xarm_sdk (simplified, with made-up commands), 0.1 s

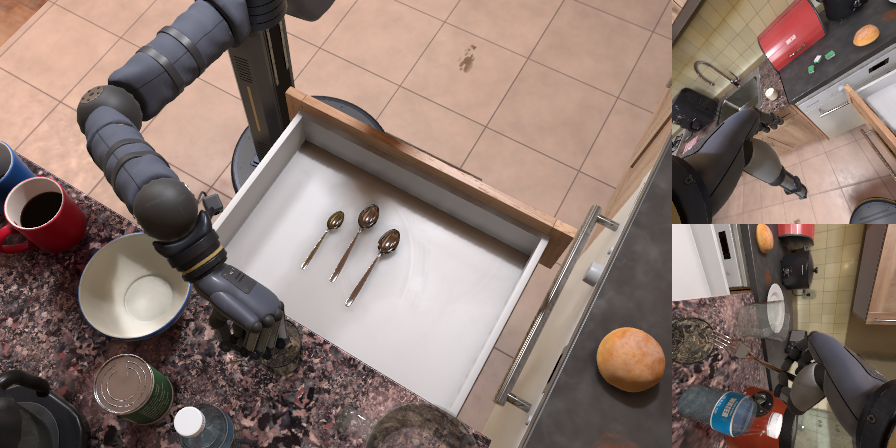R 362 -788 1250, 20 -67 -71, 97 23 5, 0, tips 18 36 107, 19 53 108, 7 45 62, -10 43 56, -22 41 51. L 438 -53 1332, 0 0 -100, -100 0 0, 96, tips 15 12 123, 21 -106 124, 4 -106 125, -13 -107 122, -28 -104 102. Camera 563 -901 2063, -20 37 -91, 91 42 -3
right.set_servo_cartesian([361.9, -788.0, 1249.9, 176.1, 44.3, 100.7])
right.set_gripper_position(0)
right.move_thumb(17.7, 35.8, 106.9)
right.move_index(18.9, 53.3, 107.6)
right.move_middle(6.6, 45.4, 62.3)
right.move_ring(-10.2, 42.8, 55.7)
right.move_little(-21.6, 41.4, 50.6)
left.set_servo_cartesian([437.8, -53.5, 1331.6, 180.0, 0.0, -90.0])
left.set_gripper_position(850)
left.move_thumb(15.0, 12.0, 123.1)
left.move_index(21.1, -105.6, 124.2)
left.move_middle(4.0, -106.2, 125.3)
left.move_ring(-12.6, -106.9, 121.5)
left.move_little(-28.2, -104.4, 102.2)

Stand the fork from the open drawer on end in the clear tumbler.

right.set_servo_cartesian([362.2, -787.5, 1249.9, 176.2, 44.2, 100.7])
right.set_gripper_position(1)
right.move_thumb(18.9, 43.8, 102.0)
right.move_index(19.3, 49.1, 106.1)
right.move_ring(-10.4, 43.2, 56.1)
right.move_little(-21.2, 41.5, 50.5)
